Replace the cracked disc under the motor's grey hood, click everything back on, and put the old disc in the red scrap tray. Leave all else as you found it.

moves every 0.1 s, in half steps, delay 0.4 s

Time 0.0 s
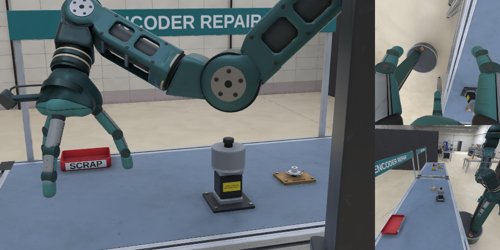C515 R454561409500600500518500598148t500416653i573542653m427542653e518526412

hold
R505496503500502506500
R512490509498504514500
R526482526498510524500
R542472544499516535500
R555462564502524540500
R561456580502532538500
R561458591504536532500
R558462594503538528500
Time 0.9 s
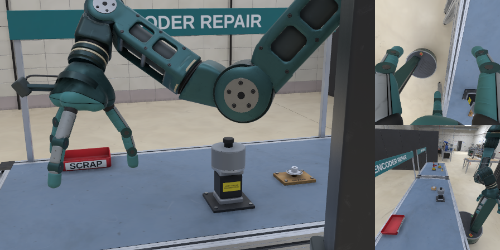C515 R457558412487599500523503597148t500416653i573542653m427542653e523531413

R557464596505540522500
R557466596503542519500
R560468595504542518500
R564472596505542514500
R564472596505542512500
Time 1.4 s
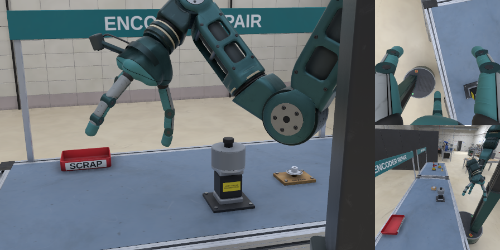C515 R472547435458590511549512586148t500416653i573542653m427542653e544542417

R564474594503540511500
R567474590503540511500
R571474589504540509500
R574474586504540509500
R577474583506540508500
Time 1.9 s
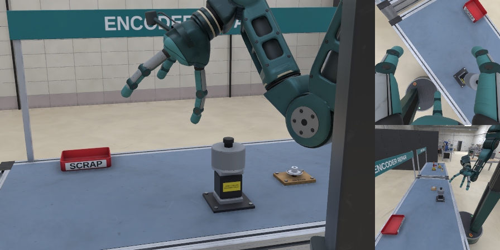C515 R490538463454583532577520560148t500416653i573542653m427542653e557544422

R580474579506538508500
R583472576504538507500
R586470575504536507500
R587468571507536506500
R581464561507532506500
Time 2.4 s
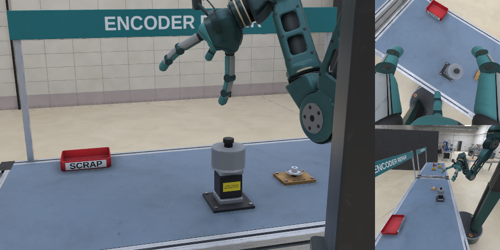C515 R510531486462578550592526530148t500416653i573542653m427542653e564544426

R570462550507526506500
R553466535507520504500
R532474521506512502500
R516484508504506499500
R505492503
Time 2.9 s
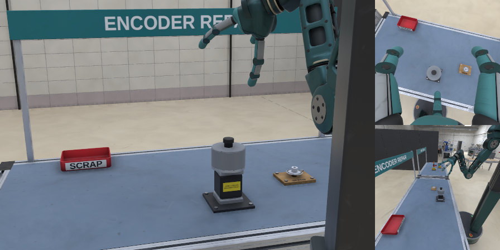C515 R530523502472573562595531506148t500416653i573542653m427542653e568543432

R500498500
hold
hold
hold
B502500505
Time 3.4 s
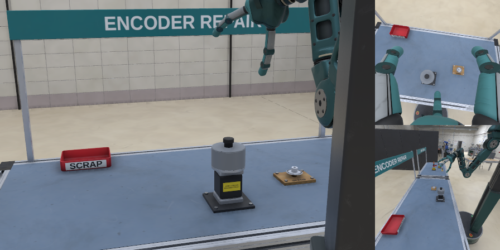C515 R537518506477571567595532499148t500416653i573542653m427542653e571541436

B507500519
B514500538
R497502503 B520501554
B523501563
B523501564
B521501557
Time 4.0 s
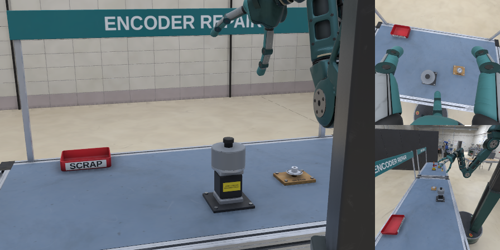C515 R535518506475570567595532501148t500416653i573542653m427542653e570541437

B517501546
B510500528
R503498497
hold
hold
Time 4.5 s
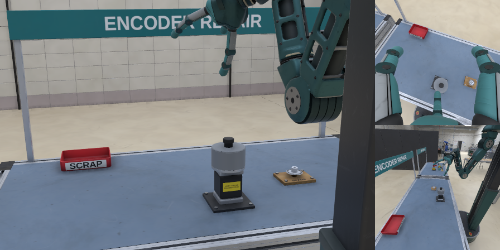C515 R509518508462571560592532521148t500416653i573542653m427542653e558541446

hold
hold
hold
hold
hold
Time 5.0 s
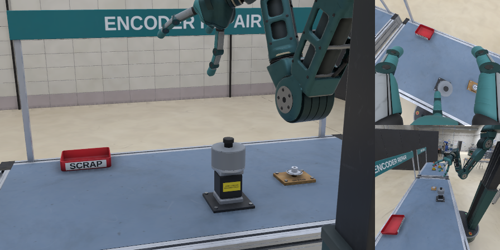C515 R504518506459571558591532526148t500416653i573542653m427542653e556541448

hold
R505510497496504499500t500504500i496498500m504498500
R509524498492508498500t500510500i492495500m508495500
R515540498486514498500t500512500i490494500m510494500
R521552497480522497500t500510500i491495500m509495500
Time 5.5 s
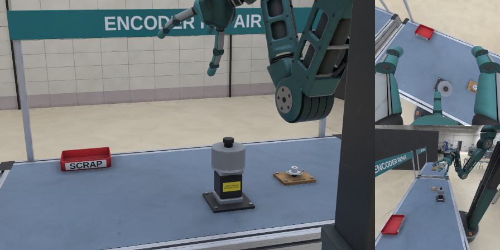C515 R504518507459571558591532526148t500416653i573542653m427542653e556541448

R526556497476526496500t500507500i491495500m509495500
R524552496476526496500t500505500i491495500m509495500
R521548497476526496500t500505500i491495500m509495500
R521548497474526495500t500506500i491495500m509495500
R521546497474526495500t500507500i490494500m510495500
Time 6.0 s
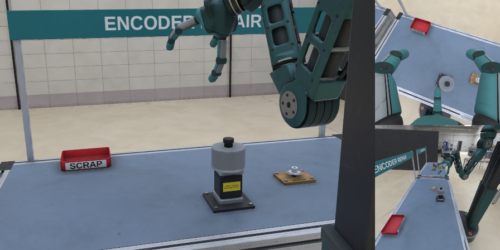C515 R508528506468578554594532510124t500429653i561535653m439535653e558544442

R521544499476526496500t500508500i490494500m510494500
R521544499476526496500t500508500i490494500m510494500
R521544497474528495500t500508500i490494500m510494500
R519546497474528495500t500508500i490494500m510494500
R519546499476526496500t500508500i489494500m511494500
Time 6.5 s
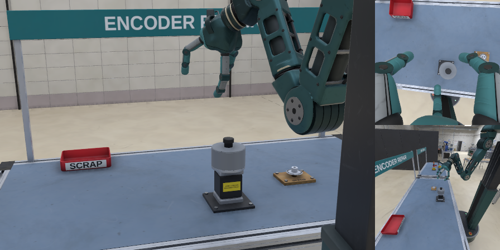C515 R514541505482590540594528481096t500439653i547527653m453527653e558545439

R519548499476526496500t500511500i489494500m511494500
R519552499476526496500t500512500i494496500m510494500
R519556499476526496500t500512500i495497500m505497500
R516558500476524496500t500513500i496498500m503498500
R513556499481520495500t500505499i493496498m507496498
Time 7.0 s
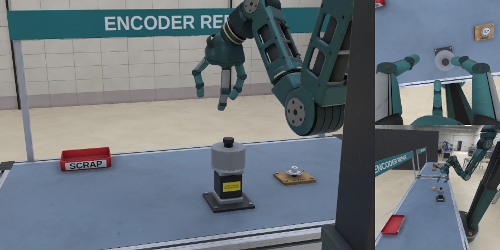C515 R520553504493597522587517453065t500452653i532518653m468518653e559545439

R508548500485516496500t500516494i477487489m522487489
R502532501t500504500i500500499m499500500
R499518502t500510497i492495496m507496496
R500508500t500496503i511507505m488507505
R501502498500500500500
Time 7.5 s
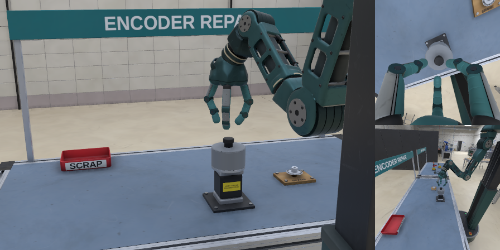C515 R524567503499600504576503435041t500468653i524514653m476514653e559545438

Rt500495502
hold
hold
hold
R500508500
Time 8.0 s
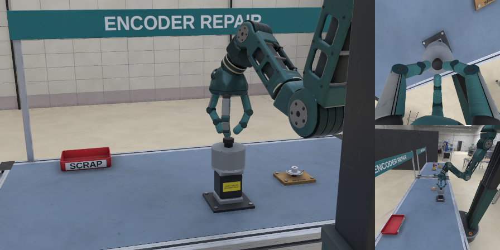C515 R524572503500600500573500432035t500473652i522513652m478513652e560545438

R500516500
R500524500
R500528500t500502500i498499500m503499500
R500526500t500505500i496498500m504497500
R500518500m505497500
R500508500t500505500i496498500m505497500
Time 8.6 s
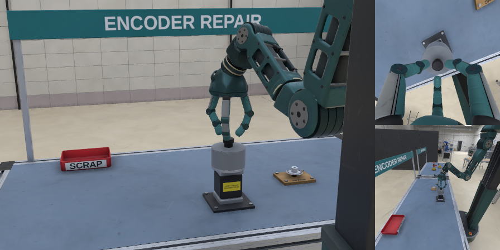C515 R524573503500600500573500432038t500472652i524514652m476514653e560546437

Rt500505500i496498500m505497500
Rt500505500i496498500m505497500
Rt500500501i498499500m501500500
Rt500513494i484490491m517490490
Rt500526485i469482477m532482476
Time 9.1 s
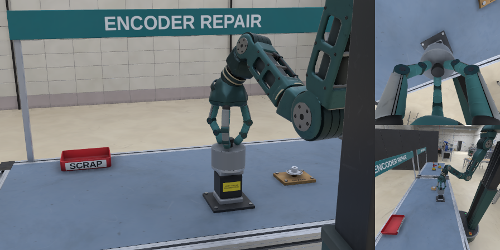C515 R524578503500600500573500432027t500478652i519511652m481511653e561546435

Rt500534476i460477463m541477462
Ri461477465m539477464
Rt500531479
Ri462478466m539478465
hold
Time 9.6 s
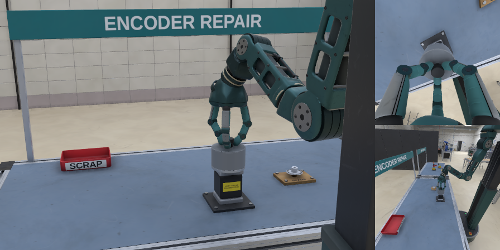C515 R524579503500600500573500432020t500482652i517510651m484509652e561546435

hold
R502492501
R502490501
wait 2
R502484501
R502478499
R501482498
R500480500
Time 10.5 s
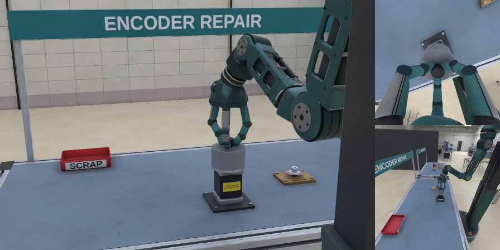C515 R524579503500600499574500432019t500482651i516509651m485509651e561546435

R500472500
R500464500
R501464498
R501472498
R501486498
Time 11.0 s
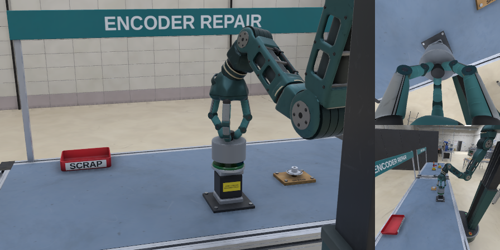C515 R524573503500600500573500432019t500482651i516509651m485509651e560545437

hold
hold
hold
hold
R500502500
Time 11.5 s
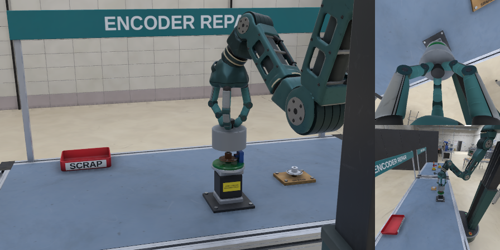C515 R524567503500600500573500432019t500482651i516509651m485509651e559545440

R500504500
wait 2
R498500499
R488496499t500528482i465480472m535480472
R474490497500498500500t500525485i468482476m532482476
R448486492500494500500t500523487i470483479m530483479
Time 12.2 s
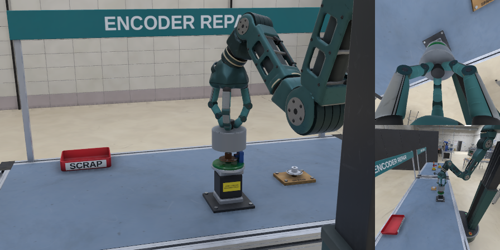C515 R524567503500600500573500432019t500482651i516509651m485509651e559545440

R427490487500490500500t500522487i472484480m528484480
R413510485500488500500t500521489i473485482m527485482
R409532486501484502500t500520489i474485483m526485483
R417558486499482502500i474486483m526486483
R429576487499482502500i475486484m525486484
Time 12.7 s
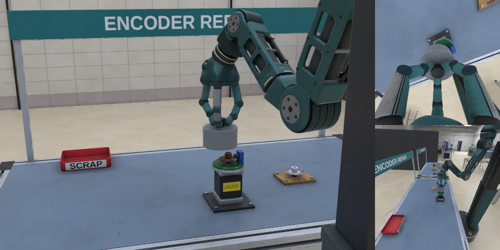C515 R516565502500600500575500434019t500482651i516509651m485509651e556544441

R442592491501482502500t500519490i475486484m525486484
R455598492501482502500i475486484m525486484
R466600495502484501500m524487485
R476592498502488501500
R488572499501492502500
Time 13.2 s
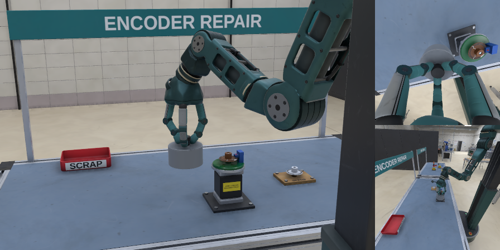C515 R494581498500600500585500447019t500482651i516509651m485509651e549543440

R496550499i476487485m524487485
R500532500499498502500
R502522501t500514493i481490490m519490490
Rt500505498i493496497m507496497
Rt500499500i500500501m500500501
